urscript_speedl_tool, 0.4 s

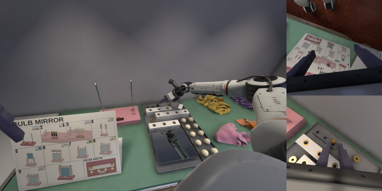R 151 478 649, -41 77 49, 77 0 64, 26. L -329 188 92, 0 100 0, -80 0 -60, 128. Base. Head -37 33. Camera 568, 0 55 84, 100 0 0

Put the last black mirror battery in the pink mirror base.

speedl(in_tool([-0.001, -0.003, 0.028, 0.00, 0.00, 0.00]), a=5) # right
rq_move(204) # right
speedl(in_tool([0.000, 0.000, 0.000, 0.00, 0.00, 0.00]), a=5) # left
rq_move(0) # left
set_base([0.000, 0.000, 0.000])
set_head([0.00, 0.00])
